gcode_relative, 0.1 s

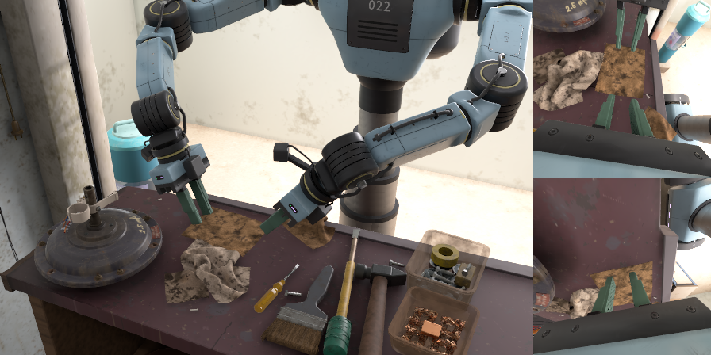R 548 -207 22, 3 39 -92, -100 7 0, 26. L 554 -52 50, -5 -64 -77, -99 13 -4, 26. Camera 1298 271 635, -78 -35 -52, -41 91 -1

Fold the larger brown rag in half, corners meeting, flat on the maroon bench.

T1 G91 G1 X0.6 Y-0.6 Z-0.1
T2 G91 G1 X1.0 Y-14.3 Z-6.2 A-1.0 B1.0 C2.0 S26.4
